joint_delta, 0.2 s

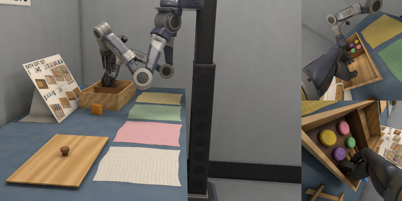R joints -46 8 48 103 18 -87 -101, 448 -138 57, 44 -24 -86, 2 97 -26, 20, tips 15 27 125, 21 62 125, 4 62 125, -13 59 122, -27 59 109. L joints 41 33 -41 109 68 -115 -53, 372 141 202, 0 0 -100, 1 100 0, 30, tips 15 -24 124, 21 -69 125, 4 -69 125, -12 -70 121, -27 -72 109. Torso joints 635. Base. Camera 34 1750 475, 8 -96 -26, -100 -8 2

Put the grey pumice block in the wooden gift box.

R493485497503506521505485t502515497i500489496m500499499r500498499 Lt500500500i500500500m500500500r500501500l500499500 B500500500
